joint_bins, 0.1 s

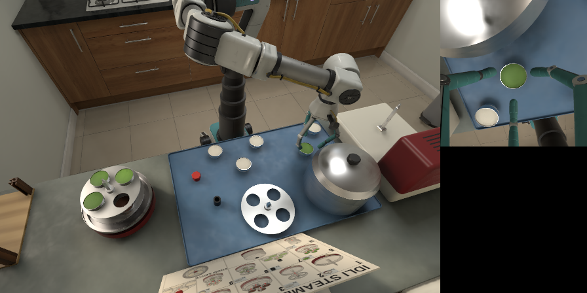R joints 105 13 -112 81 -75 73 22, 535 61 70, 0 0 -100, -74 -67 0, 64, tips 0 -39 199, 33 19 200, -33 19 199. Torso joints 338. Base. Camera 922 -424 734, -58 22 -79, 36 93 -1

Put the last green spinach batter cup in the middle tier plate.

125 127 126 127 126 125 128 91 128 129 128 127 127 128 129 128 128 129 128 128 128
